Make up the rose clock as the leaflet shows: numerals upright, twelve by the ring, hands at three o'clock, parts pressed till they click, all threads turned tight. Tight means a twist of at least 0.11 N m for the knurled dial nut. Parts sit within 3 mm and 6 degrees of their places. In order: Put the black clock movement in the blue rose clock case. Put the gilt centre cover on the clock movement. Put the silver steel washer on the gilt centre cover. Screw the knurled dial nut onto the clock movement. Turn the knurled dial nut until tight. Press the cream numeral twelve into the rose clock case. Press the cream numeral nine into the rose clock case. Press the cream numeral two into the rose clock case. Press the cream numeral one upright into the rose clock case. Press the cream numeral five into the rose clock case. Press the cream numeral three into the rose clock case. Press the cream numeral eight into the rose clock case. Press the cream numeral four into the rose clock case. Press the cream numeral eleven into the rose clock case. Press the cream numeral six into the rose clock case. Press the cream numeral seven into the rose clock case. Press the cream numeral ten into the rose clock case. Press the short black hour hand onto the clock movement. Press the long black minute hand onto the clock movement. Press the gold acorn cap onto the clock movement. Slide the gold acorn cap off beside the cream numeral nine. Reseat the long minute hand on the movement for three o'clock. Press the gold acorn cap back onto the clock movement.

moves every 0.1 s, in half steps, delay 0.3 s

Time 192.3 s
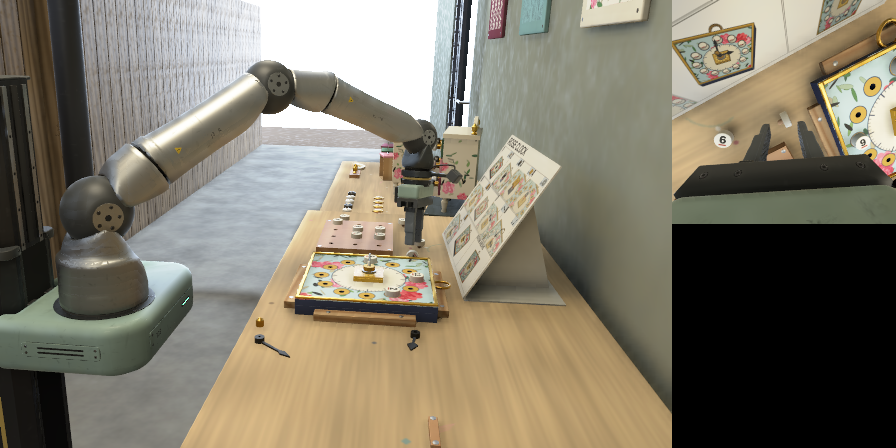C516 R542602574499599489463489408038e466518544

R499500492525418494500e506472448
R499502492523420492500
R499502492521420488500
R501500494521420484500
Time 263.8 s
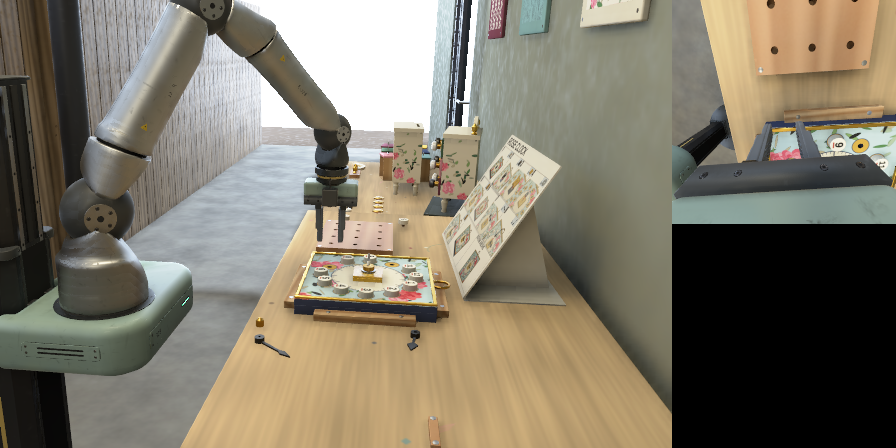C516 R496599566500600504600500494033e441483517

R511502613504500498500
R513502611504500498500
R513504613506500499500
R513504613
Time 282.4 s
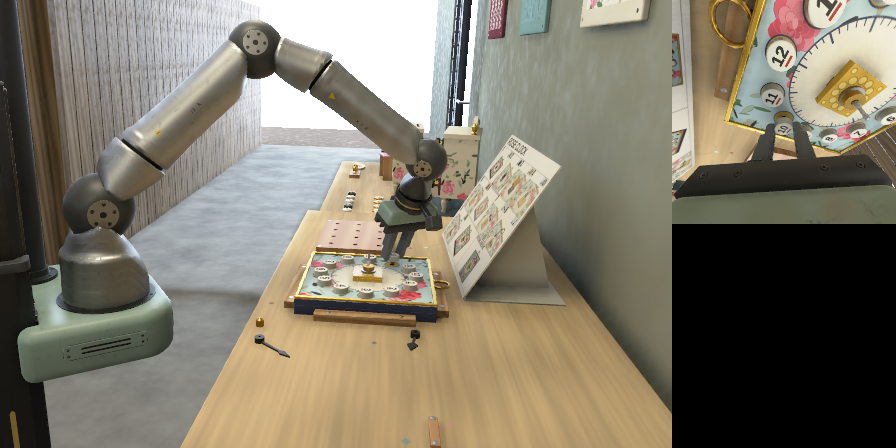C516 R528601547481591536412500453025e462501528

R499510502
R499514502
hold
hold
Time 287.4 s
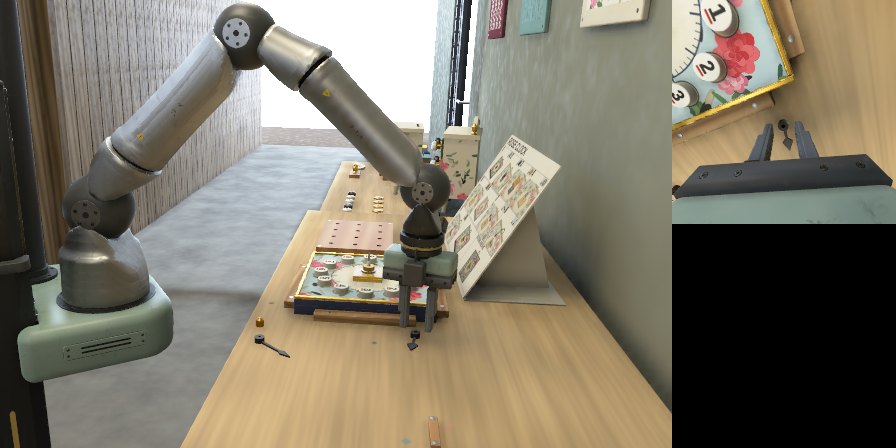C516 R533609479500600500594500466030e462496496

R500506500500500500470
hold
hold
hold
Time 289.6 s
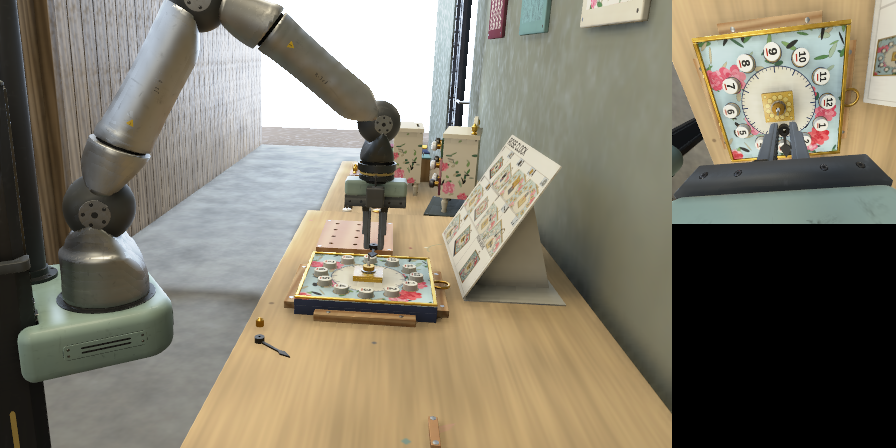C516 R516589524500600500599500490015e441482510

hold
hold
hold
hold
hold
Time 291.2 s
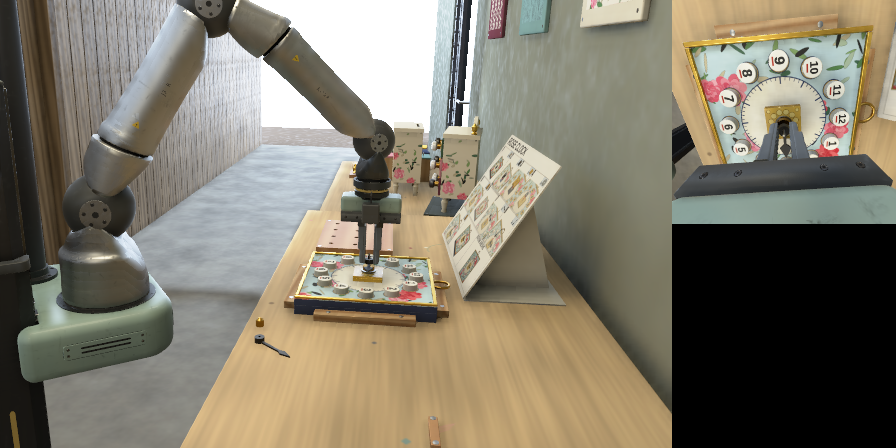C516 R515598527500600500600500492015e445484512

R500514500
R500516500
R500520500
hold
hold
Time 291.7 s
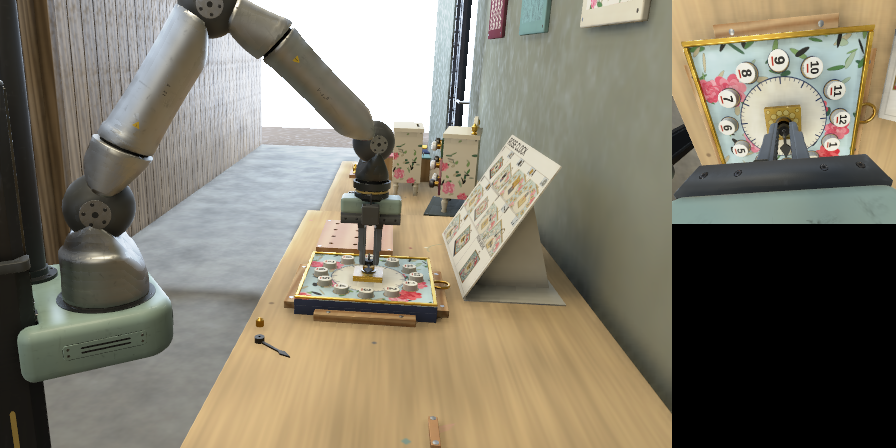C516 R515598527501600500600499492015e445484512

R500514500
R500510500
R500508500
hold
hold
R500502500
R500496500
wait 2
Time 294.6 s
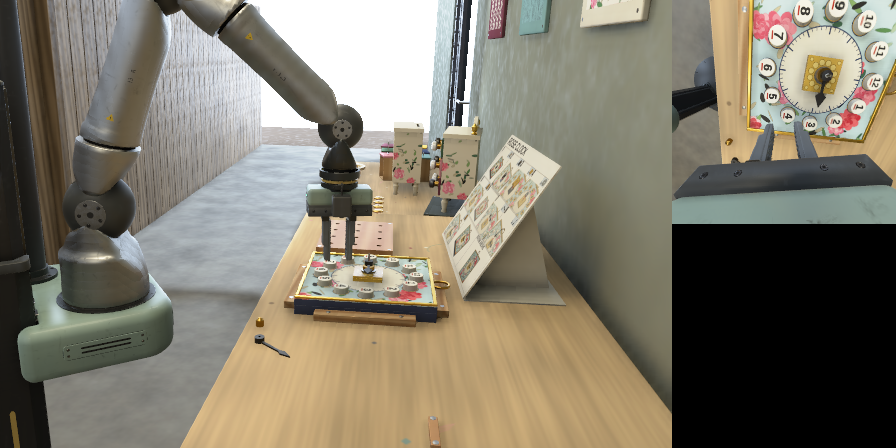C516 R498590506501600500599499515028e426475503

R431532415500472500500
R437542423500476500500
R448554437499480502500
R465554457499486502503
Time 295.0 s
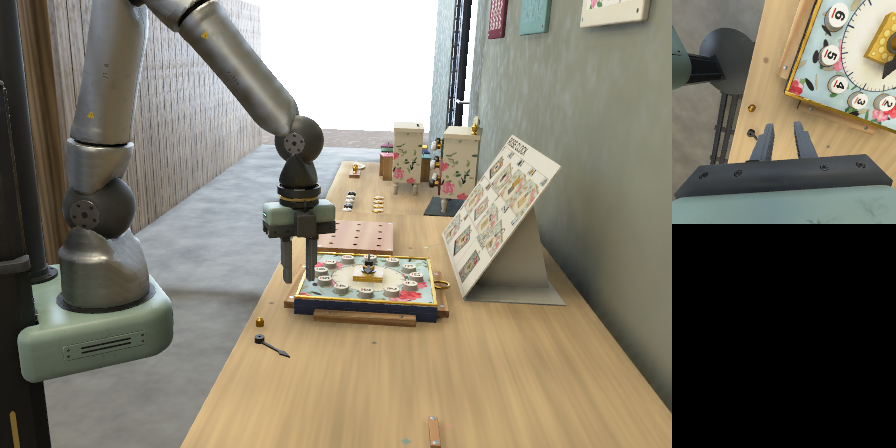C516 R482594487501600500593499536028e417473499

R483542477500492500500
R494524492
R498510499
hold
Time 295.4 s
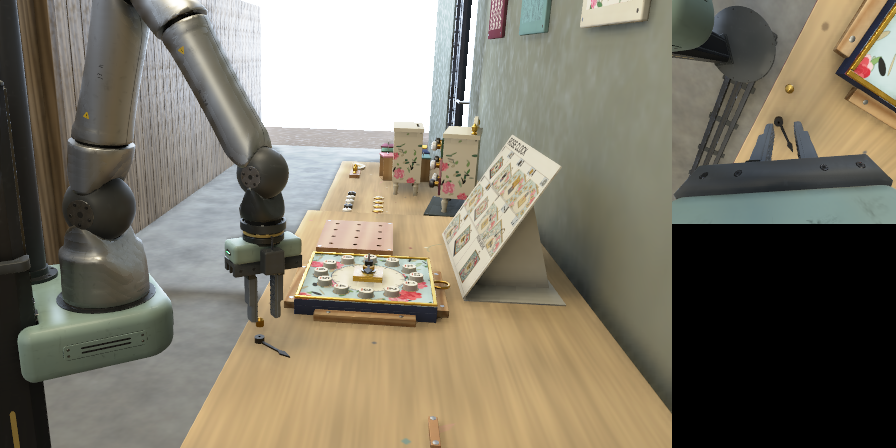C516 R470605473500600500587500549030e420474495

hold
hold
hold
hold
hold
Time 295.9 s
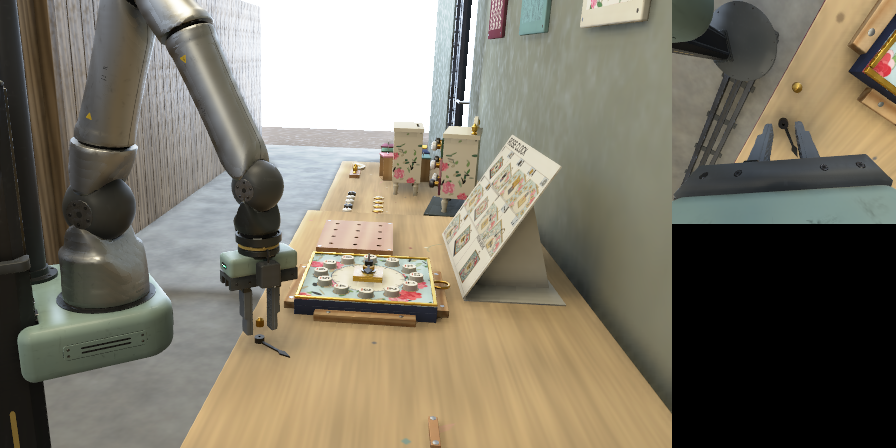C516 R470608472501600500586499551031e422475493

R499508502
R499518502
R499522502
R497518500
R497512500
R500504500
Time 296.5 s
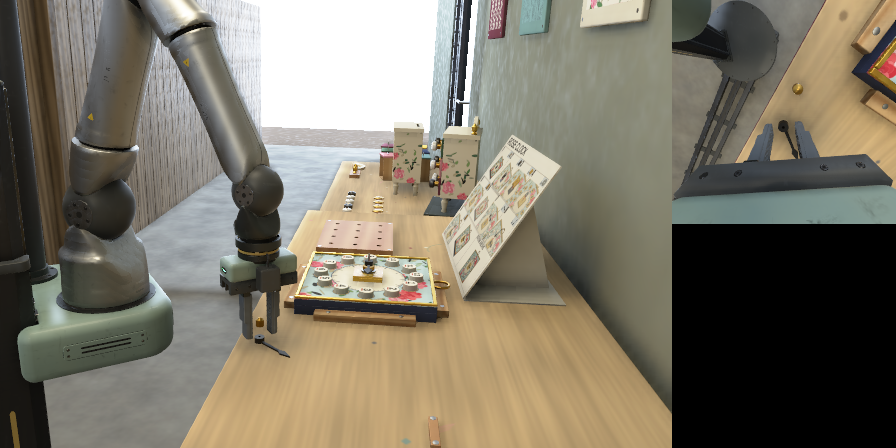C516 R469610472501600500586499551031e424475493

hold
R500500500500500500469
hold
hold
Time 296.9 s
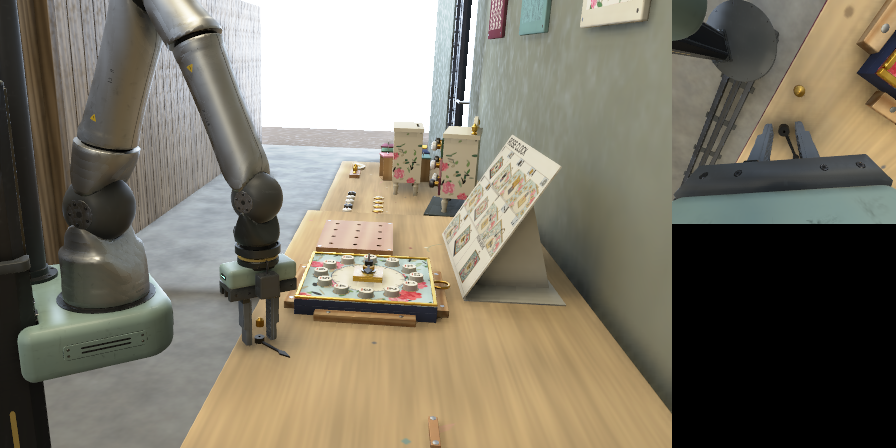C516 R469612472501600500586499551031e427476492

hold
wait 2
R500486500
R503468505500498500500
R514444520500492500500
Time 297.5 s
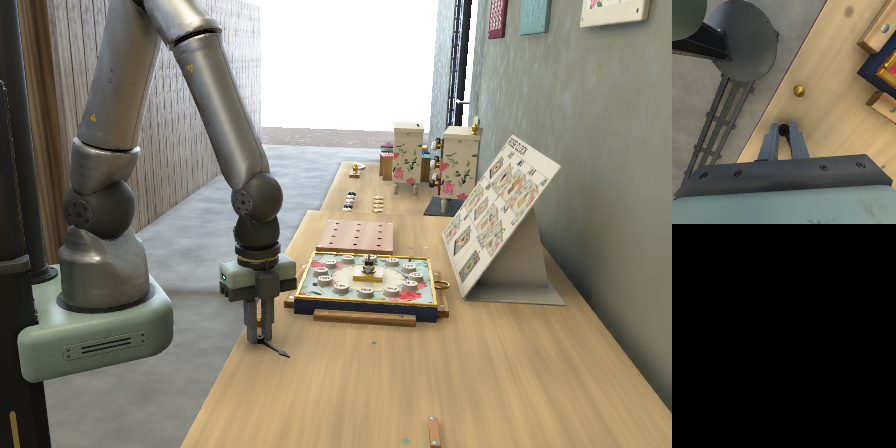C516 R469612472501600500586499551014e427476492

R531428537500486500500
R550430558500480500500
R564442576500474500500
R572456585500470500500
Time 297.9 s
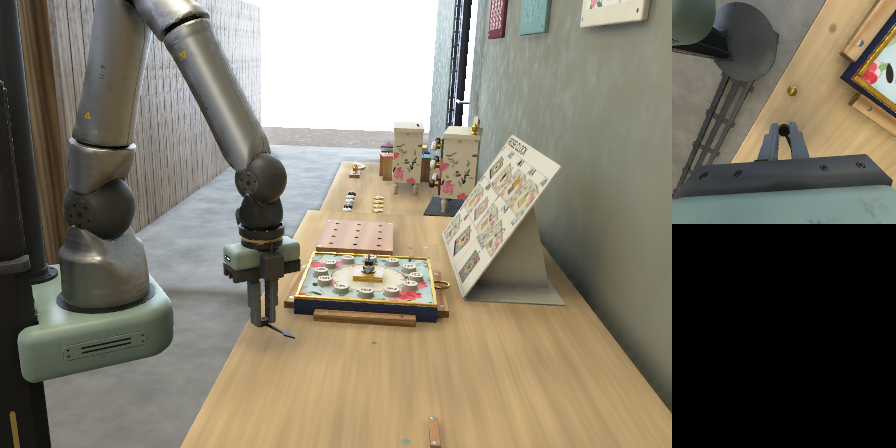C516 R471603475501600500584499554014e420474495

R574468589502468501500
R575478591502468501500
R577484592500468500500
R578490593501466498500
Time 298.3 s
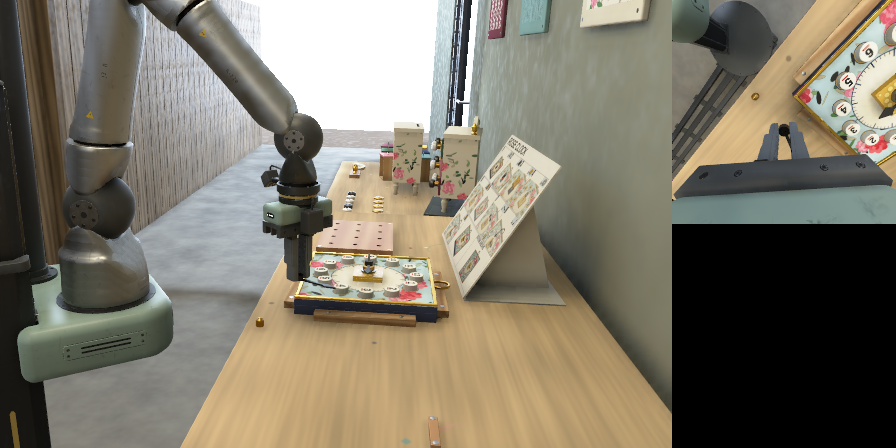C516 R485591492501600500571500570014e416473499

R577498592501468498500
R572504585500470500500
R561508576500472500500
R544512553501480498500
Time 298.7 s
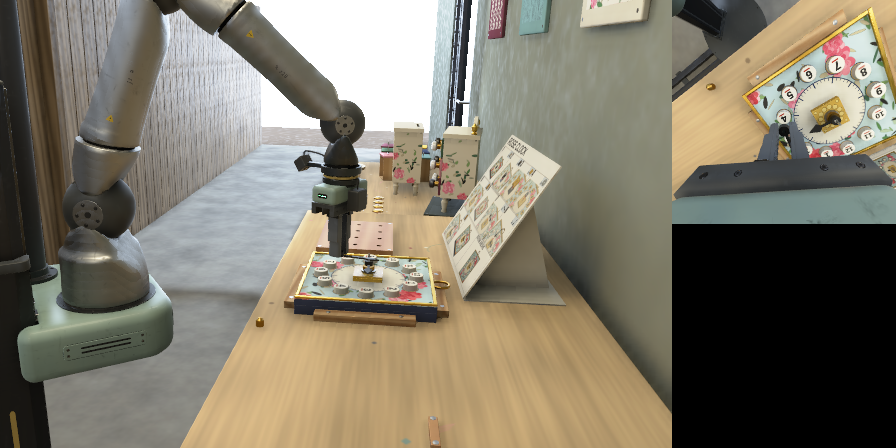C516 R503588512500600500551500586014e428476502

R525514529501490498500
R511510512
R505504504
hold
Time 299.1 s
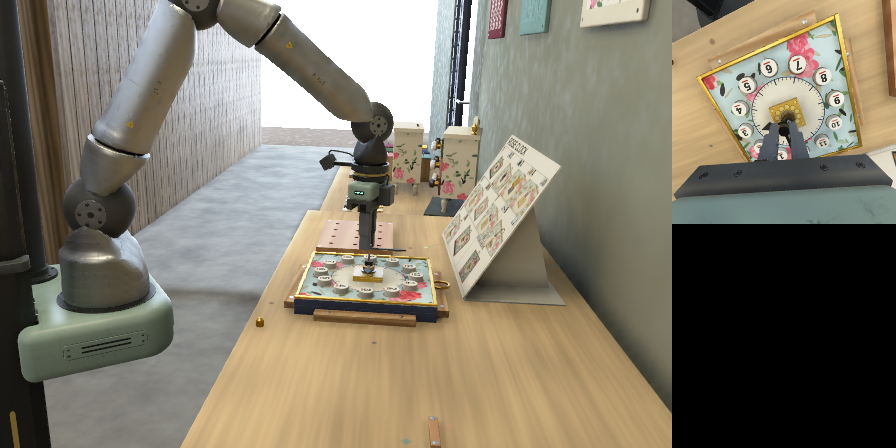C516 R514590526500600500536500593014e441481507

hold
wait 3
R498500499503498505500
R498502499504496511500
R501508498504496514500e521512503
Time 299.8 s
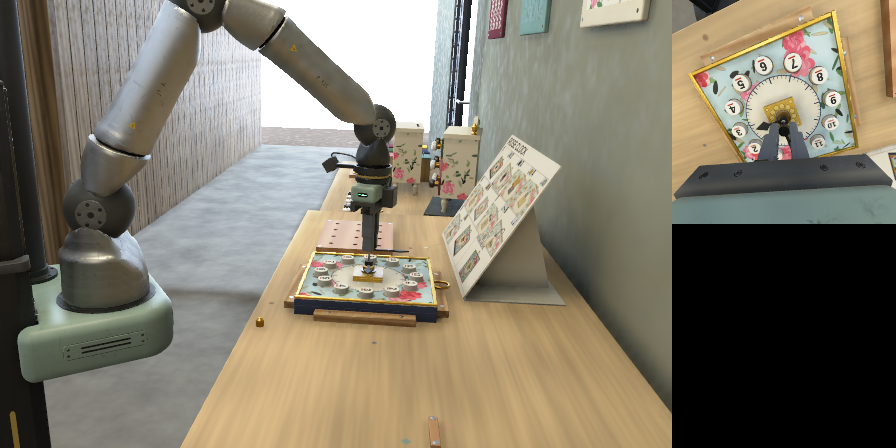C516 R515591527500600500535500594014e442482507

R501510498504496511500
R500512500502496507500
R500512500
hold
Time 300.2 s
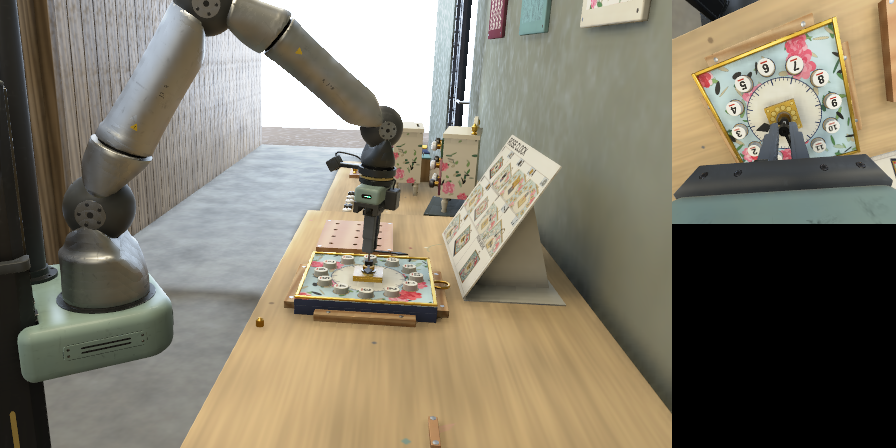C516 R515592527493600502533500594014e445484507

hold
R500504500
R500498500
R500498500502500501500
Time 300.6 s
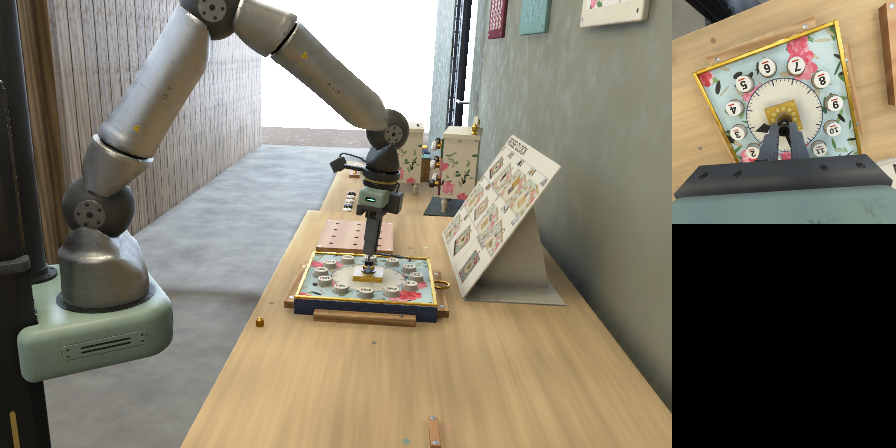C516 R515593527490599503531500595014e447485507

hold
hold
R499502502500498500500
R499504502
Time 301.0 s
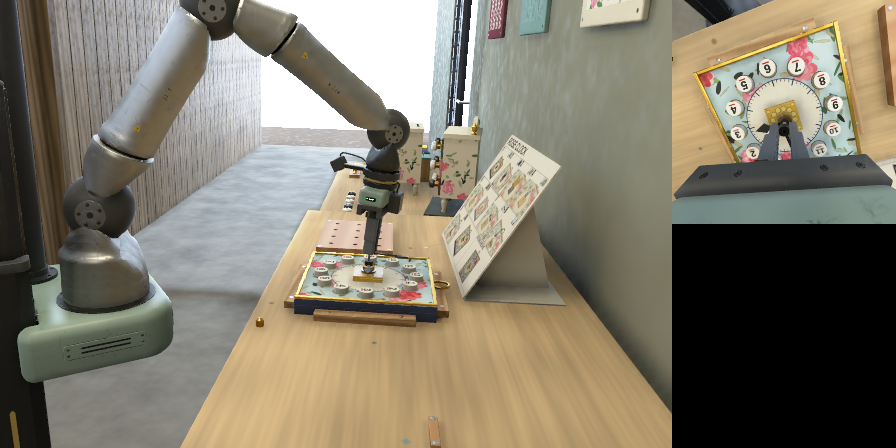C516 R515592527490599504531500595014e447485507

R499504502
R498502499
hold
R500500497
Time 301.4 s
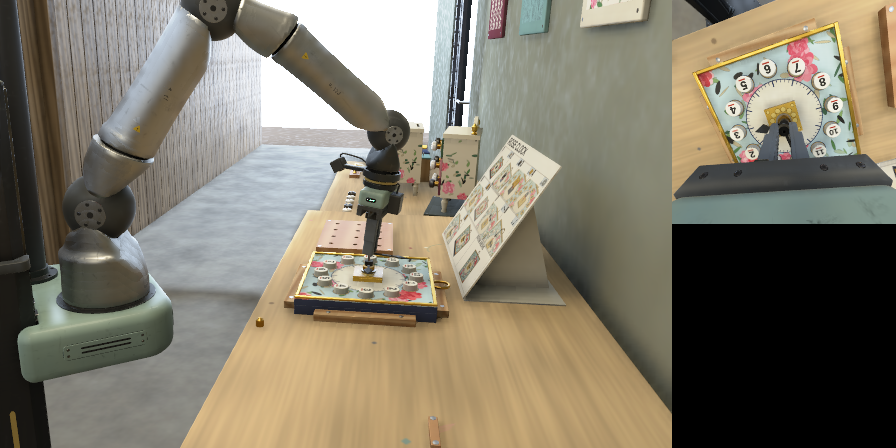C516 R515593527490599504530500595014e448485507

R501500496
R503500497
hold
R504500498
hold
R503500500
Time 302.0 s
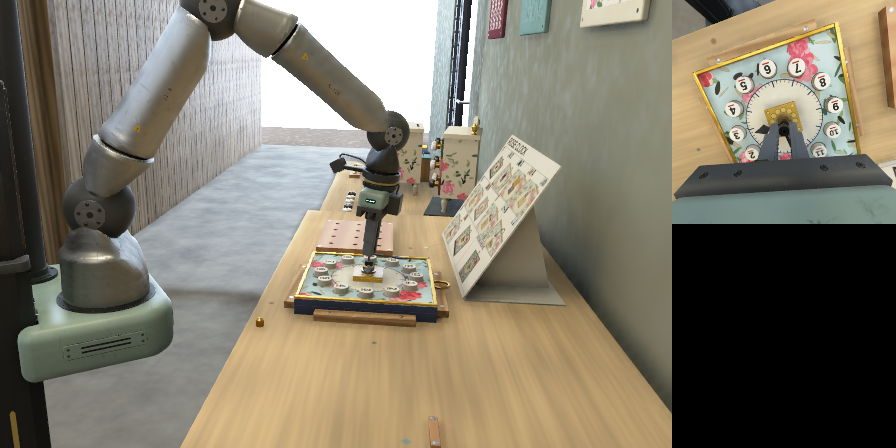C516 R515593527489599504530499595014e448485506

R502500501
R501504498
R501508498
hold
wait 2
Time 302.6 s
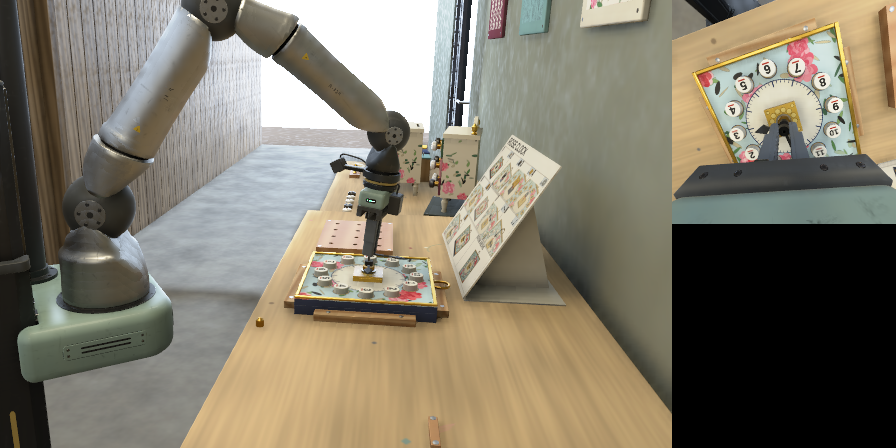C516 R515593527489599504530500595014e448485507

R501508498
R501516498
R501518498
R501516498
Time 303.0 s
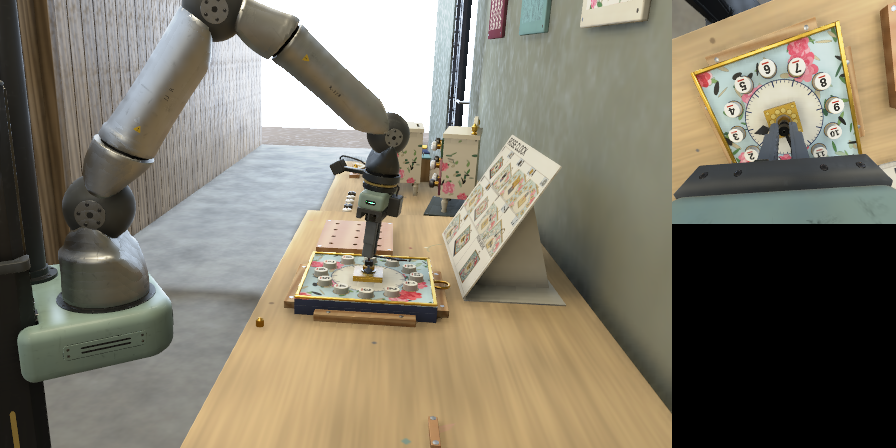C516 R515594527489599504530500595014e448486507

R501516498
R501520498
R501520498
hold
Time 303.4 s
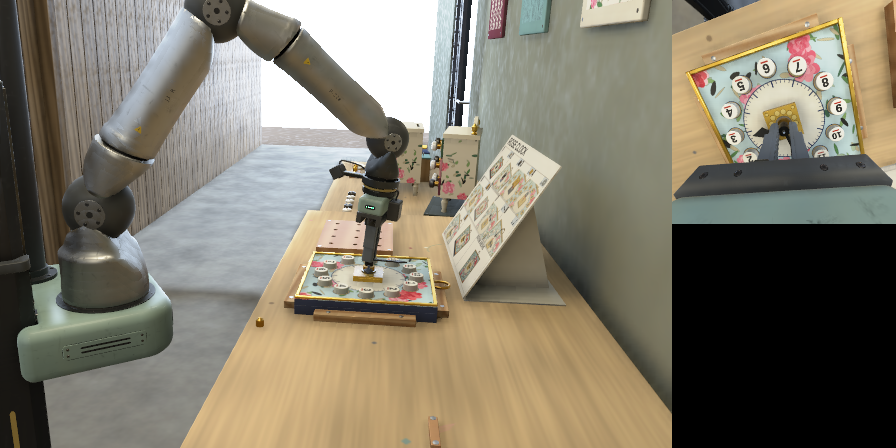C516 R515596527490599504530499595014e449486507

R501514498
R501508498
hold
hold
R501502498
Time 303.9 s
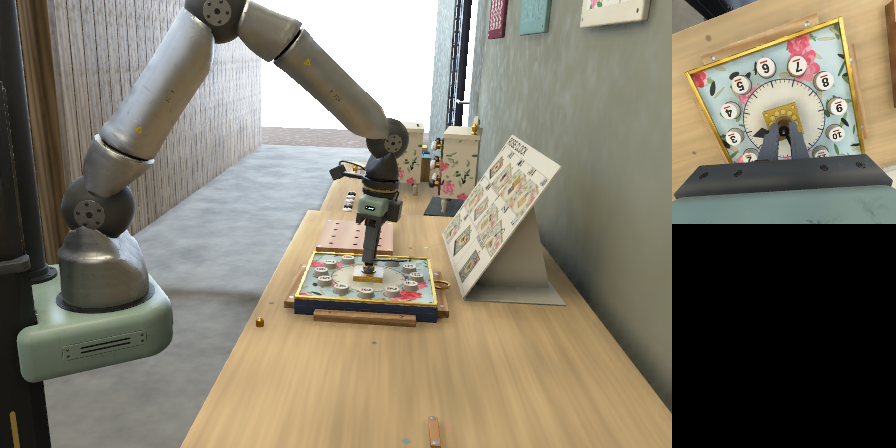C516 R515596527490599504530500595014e449486507

R501496498
hold
R501496498500500500500
hold
hold
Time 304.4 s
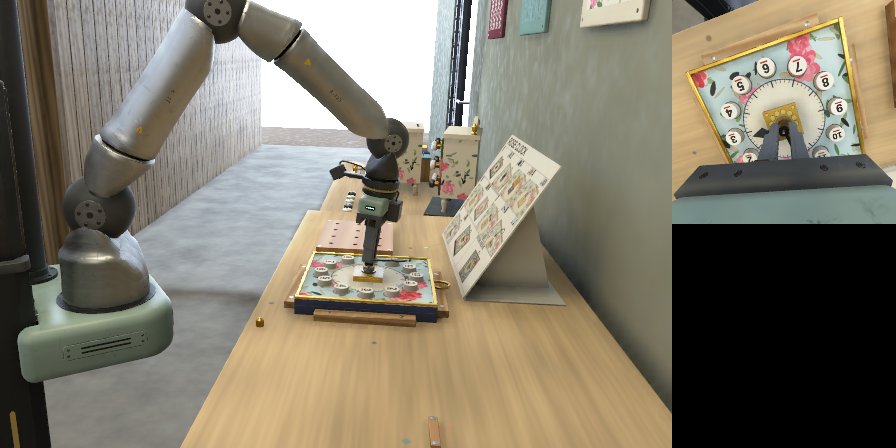C516 R515596527490599504530500595014e449486507

hold
R501498498
R501500498500500500511
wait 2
R500500500
R500498500
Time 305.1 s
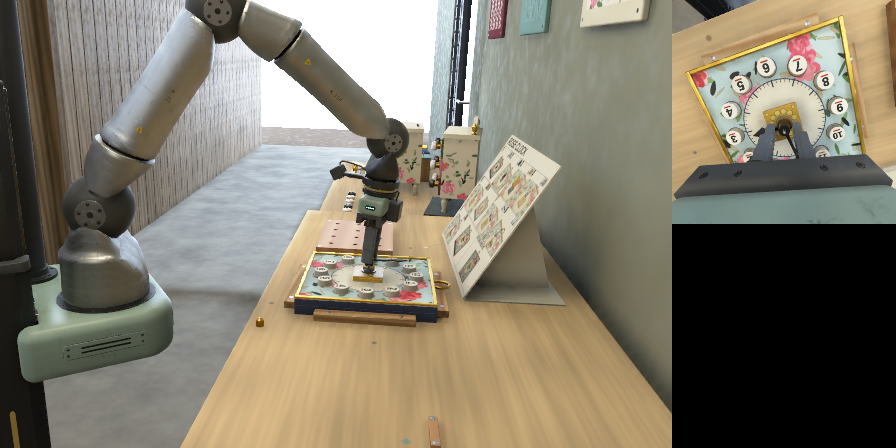C516 R515596527490599503531500595025e449486507

R500484500
R497468497500502500500
R483456486497518500500
R465454470492538501500
R445460456489558501500
R435474444487572500500
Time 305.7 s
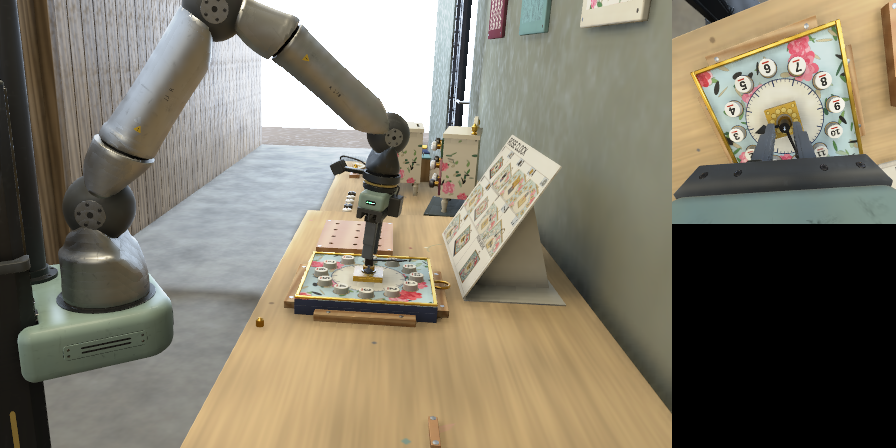C516 R515593527490599503531500595025e447485506

R430486440486578498500
R429496439486580498500
R429504439486578498500
R429510439485578495503
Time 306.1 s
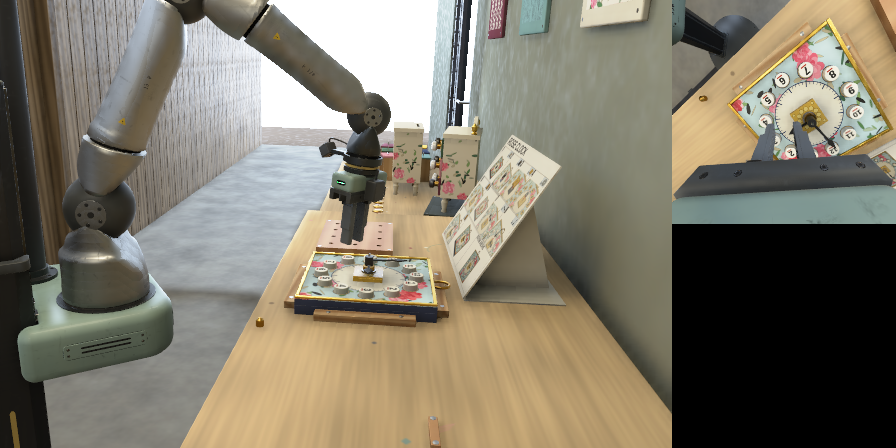C516 R504585518491600500566506574025e434478505

R430518440485578495500
R429528439485580495500
R430544440487578494500
R433556443488574492500
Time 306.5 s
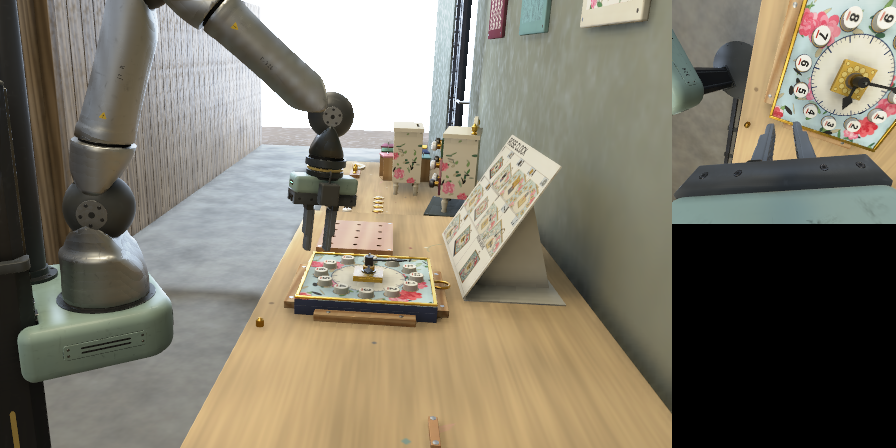C516 R488585504492600495597509523028e420474503

R447568455490560494500
R464572469491542495500
R480558483495522496500
R492538494498508499500
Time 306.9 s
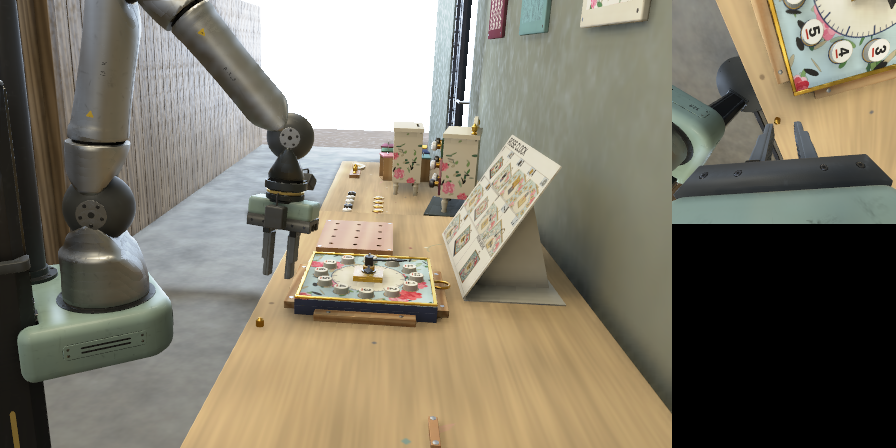C516 R473594491492599490593504464028e413472501

R498518499
hold
hold
R500500500
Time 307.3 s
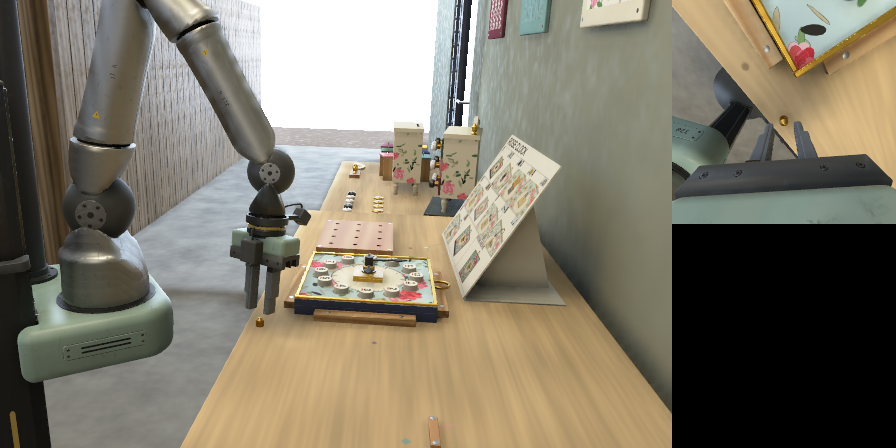C516 R468607487493599488584500446028e421474502

hold
hold
hold
R500508500
R500516500
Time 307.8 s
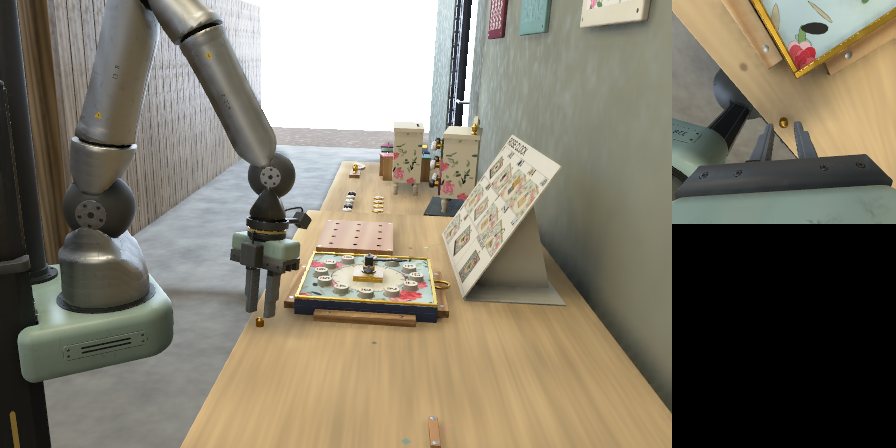C516 R468608487493599488584500446028e422474502

R500520500
R498520499
R498512499
hold
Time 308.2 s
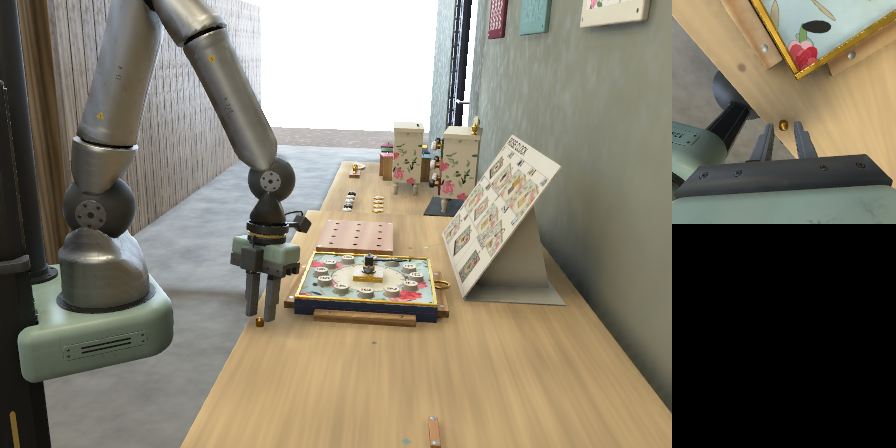C516 R468610487493599488584500446028e424475502

R500500500
R500500500500500500472
hold
R500500500
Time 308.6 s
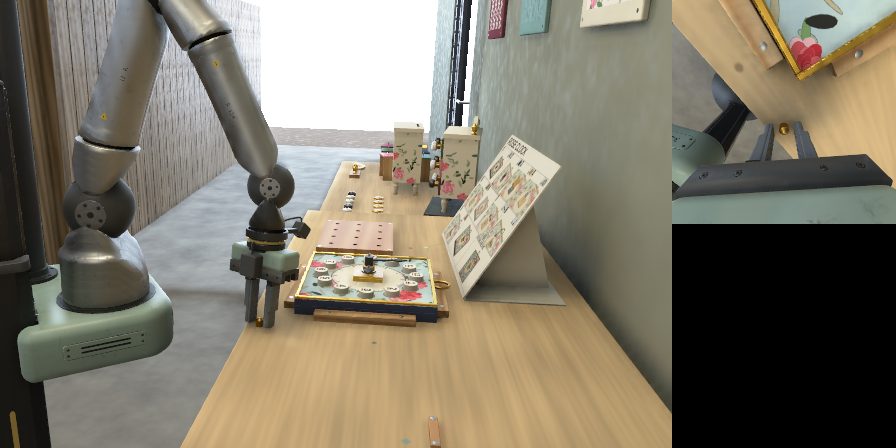C516 R467612486493599488584500446028e427476502

hold
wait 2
R500488500
R502472504
R511452512
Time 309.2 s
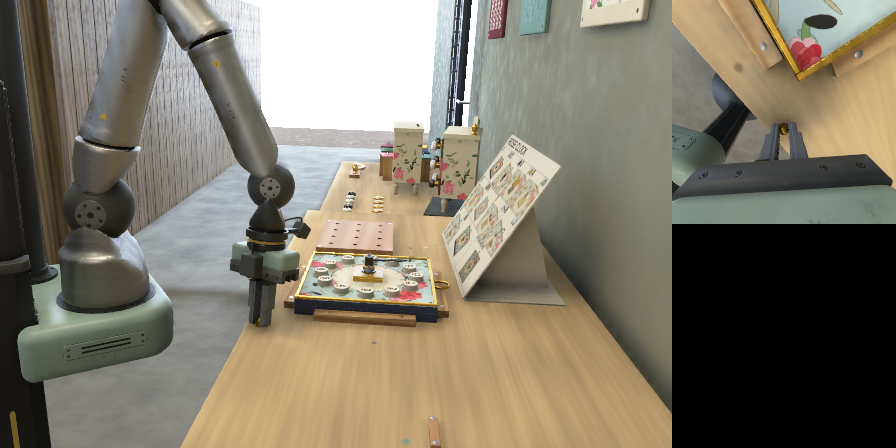C516 R467612486493599488584500446013e427476502

R527436523
R546432539
R562438553
R574452564
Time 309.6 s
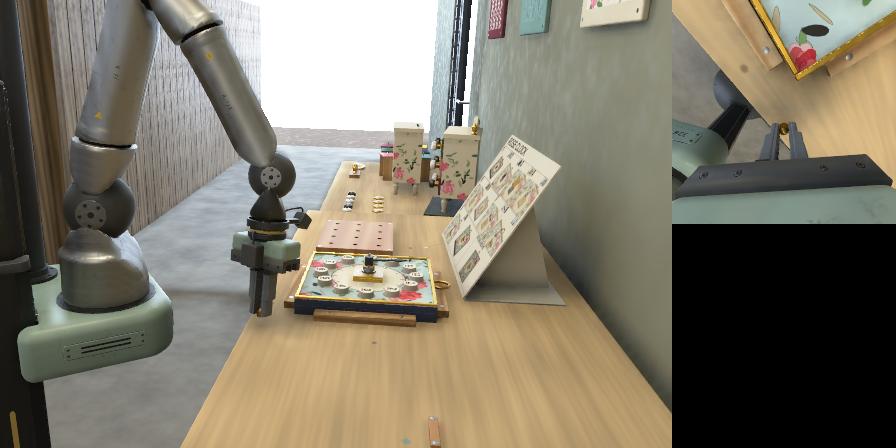C516 R468606488493599488584500446013e421474502

R579464568
R582474570
R582482570
R584490571
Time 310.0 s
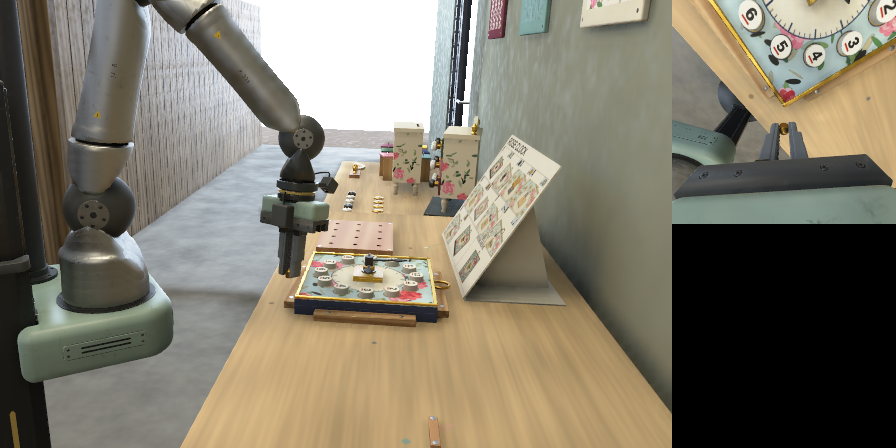C516 R481593498492599488584500446013e419474504

R582496570
R574504564
R564510555
R544512538
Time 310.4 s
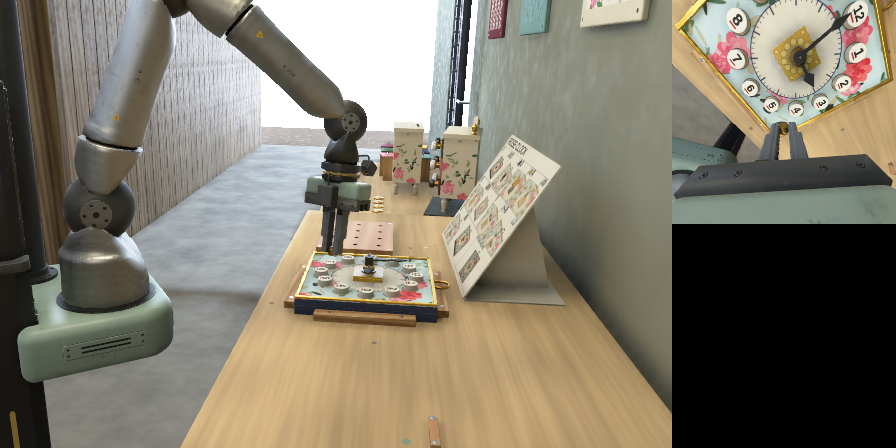C516 R499588514492599488584500446013e431478509

R524514521
R509508508
R503504503
R500500500
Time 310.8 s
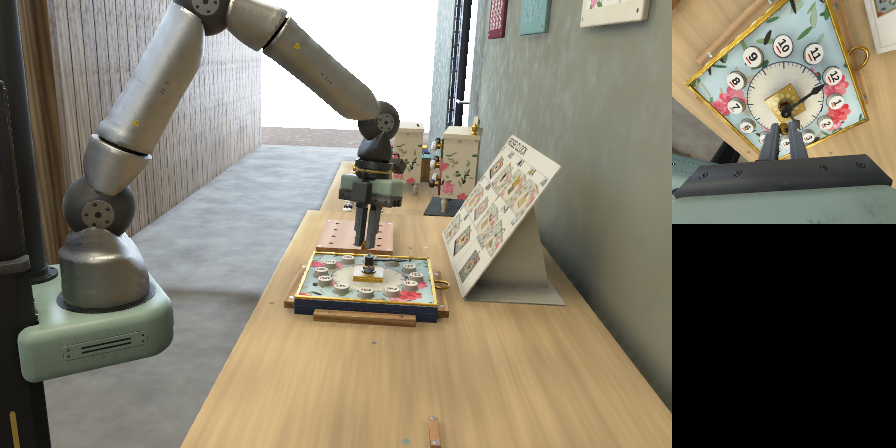C516 R513590526492599488584500446013e443484515

R500500500500498500500
hold
hold
hold
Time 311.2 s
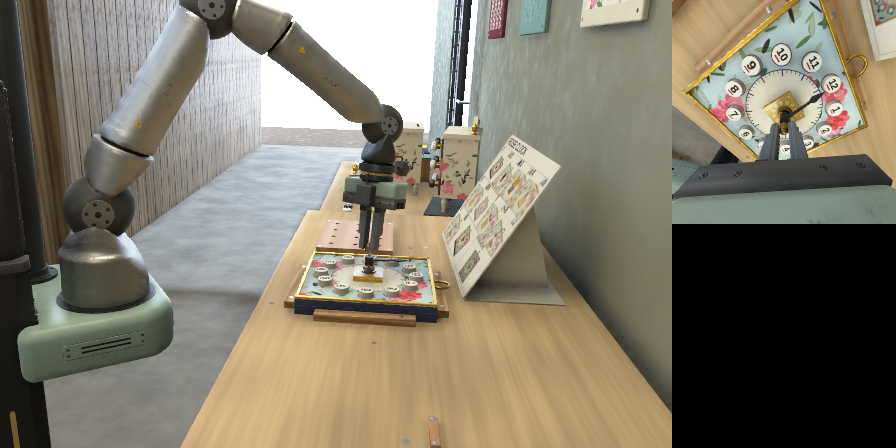C516 R515591527493599488584500446013e445485516

R501504498
R503508500
R503512500
R502510501
R500506500
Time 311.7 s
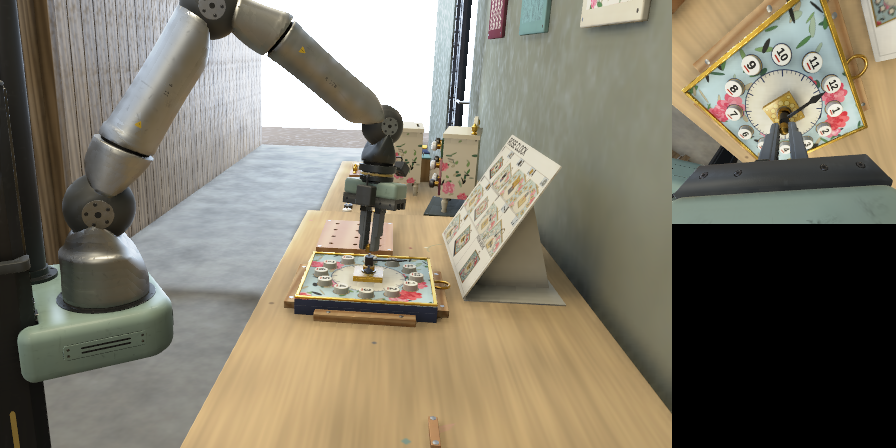C516 R515591527493599488584500447013e445485516

hold
hold
hold
R500506500
